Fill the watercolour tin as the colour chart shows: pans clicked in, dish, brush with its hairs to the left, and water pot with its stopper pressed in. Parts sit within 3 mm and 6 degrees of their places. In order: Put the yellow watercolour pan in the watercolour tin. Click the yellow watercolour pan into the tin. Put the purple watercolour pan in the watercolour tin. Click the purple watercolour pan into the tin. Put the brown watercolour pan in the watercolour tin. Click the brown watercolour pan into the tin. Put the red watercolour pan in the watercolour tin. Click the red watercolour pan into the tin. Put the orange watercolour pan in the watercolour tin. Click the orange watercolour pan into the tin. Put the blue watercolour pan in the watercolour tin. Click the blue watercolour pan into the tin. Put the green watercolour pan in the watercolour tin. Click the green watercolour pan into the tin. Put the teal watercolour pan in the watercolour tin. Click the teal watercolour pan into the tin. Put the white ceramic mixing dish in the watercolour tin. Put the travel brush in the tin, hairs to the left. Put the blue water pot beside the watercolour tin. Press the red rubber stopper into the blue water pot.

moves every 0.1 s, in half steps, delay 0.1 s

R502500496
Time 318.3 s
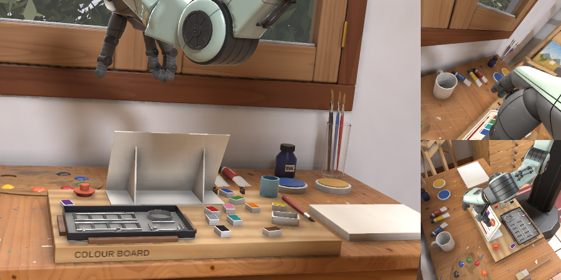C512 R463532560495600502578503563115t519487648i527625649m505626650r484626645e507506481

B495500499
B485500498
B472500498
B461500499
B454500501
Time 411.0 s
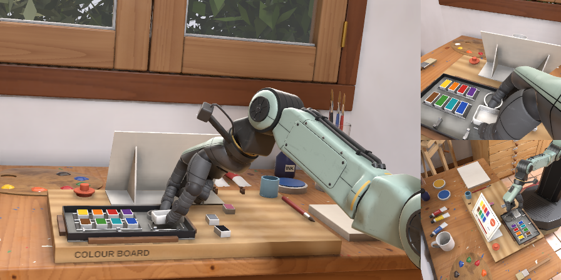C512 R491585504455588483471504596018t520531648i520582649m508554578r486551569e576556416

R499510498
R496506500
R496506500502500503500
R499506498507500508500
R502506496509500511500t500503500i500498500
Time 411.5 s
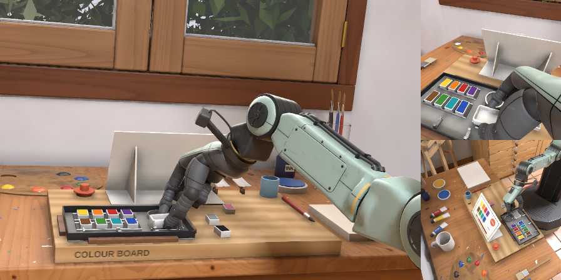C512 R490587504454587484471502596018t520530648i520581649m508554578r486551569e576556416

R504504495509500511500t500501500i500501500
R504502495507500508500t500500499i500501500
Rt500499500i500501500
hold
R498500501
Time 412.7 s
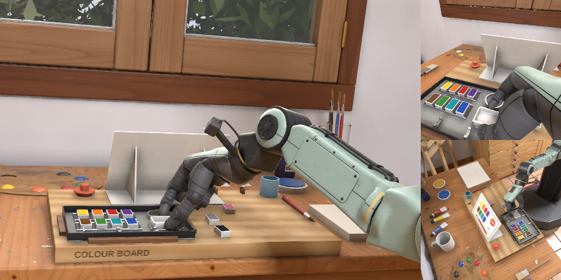C512 R491586504448585489471495596020t520529649i520583649m508554578r486551569e579557411

R511440507495500499500t500499500i500501500m500499504r500498504
R520438514495500499500t500498500i499502500m500499506r500499506
R528456521495500499500m500500507r500499506
R532480523495500499500i499502501m500501504r500499506
R522496515m500500503r500498505
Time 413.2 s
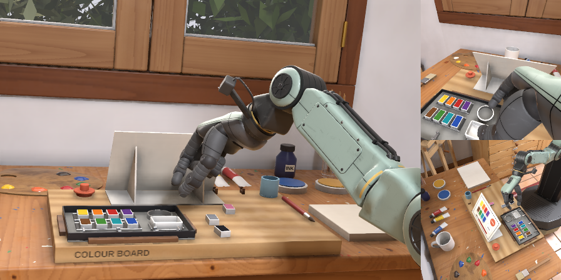C512 R496572507449585486471499596023t519527649i520585649m508553585r486550575e577556416

Rm500500503r500499504
hold
Rm500500502
Rm500500502
hold
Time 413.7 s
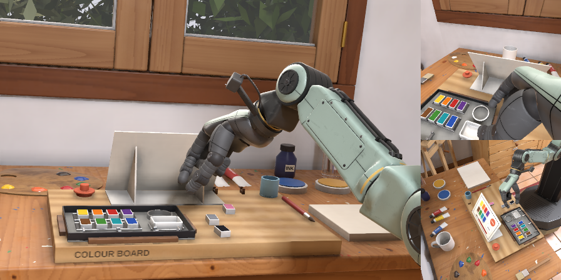C512 R498572509449585485471500596023t519527649i519586650m508553589r486549579e577556417

Rt500498500i500502500m500500501
Rt500490502i500511502
Rt500476502i500525501
Rt500467500i500529499
R499500498t500473498i500526496
Rt500482497i500516497
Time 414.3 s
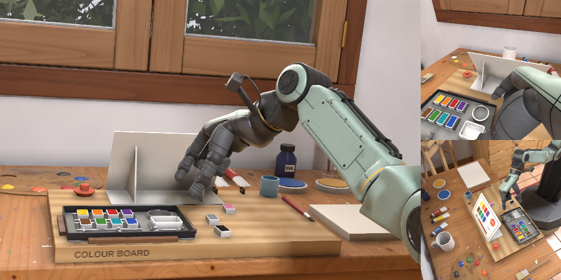C512 R498572509449585485471500596065t519499650i519614651m508553589r486549579e577556417

hold
hold
hold
R517506513502488496500t500504501i500497501
R537512529502476492500t500508501i500494501
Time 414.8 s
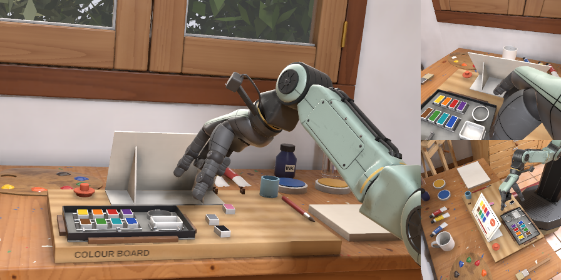C512 R499572510451586484468499595081t519488648i519623649m508553589r486549579e577556419

R552514542503464489500t500511501i500491501
R558516550506456487500t500511500i500490500
R558516550508452486500t500511500i500490500
R555516544511448487500t500511500i500490500
R552512539512448489500t500510499i500490498
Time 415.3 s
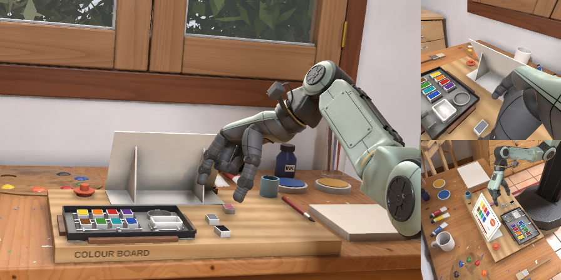C512 R516577522470592473432500573055t520505649i519607650m508553589r486549579e576551438

R550512538514450488500t500510493i500489492
R550512538515450489500t501511485i501490487
R549512537516448491500t502510482i502491483
R551514537516450491500i502491488
R551514537515450494500t501505494i502491494
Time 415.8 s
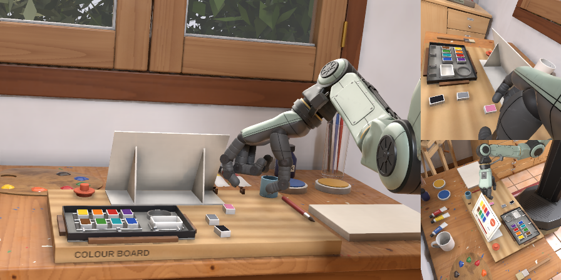C512 R529580532490596476407499536031t521521632i521591634m508553589r486549579e577544454

R554514538516450496500t500507498i501490499
R557514539517450497500t500510499i501490500
R557514539518454499500i501495500
R554514538516458500500t501505500i501496500
R547512533511468499500t500505500i500498500
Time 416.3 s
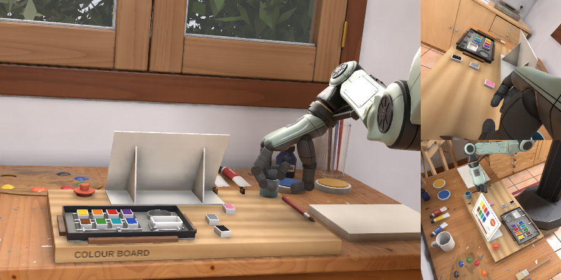C512 R545584544500599489400499490014t522532629i523578631m508553589r486549579e580532471

R535508526507478500500t500497499i500497499
R520504511504490500500t500497500i500499500
Rt501500500
Rt500503500
Rt500505500
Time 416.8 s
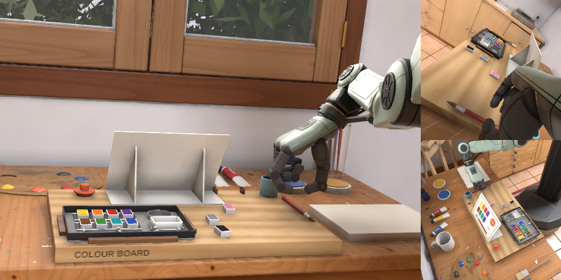C512 R552585549501600493403500476012t523533629i524576631m508553589r486549579e582524479

R499504498t500502499i500498499
R499520498t500502500i500500499
R499534498500498500500i500501500
R498534497
R499530498
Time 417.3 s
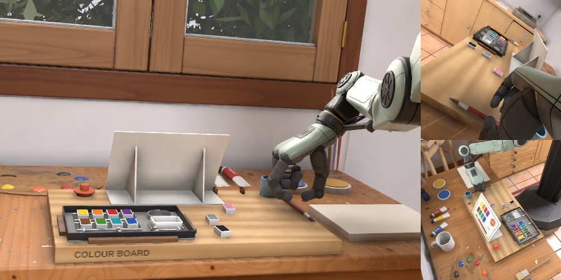C512 R552590549502600493403500476009t522536629i524576630m508553589r486549579e582523480

R499524498
R501514497t500501500i500498500
R501508497t500504500i500495500
R499506498
Ri501495500
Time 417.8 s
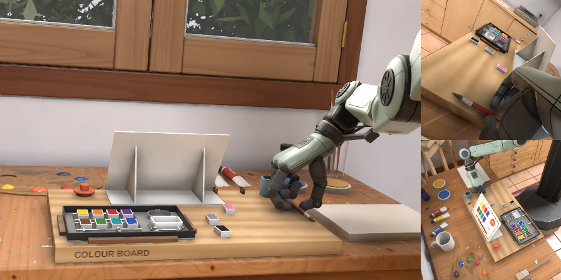C512 R552594548501600493403500476004t522539629i524573630m508553589r486549579e582523480

Ri501495500
R502506499t500501500
Rt500502500i500495500
Rt500503500
Rt499504500i500496500
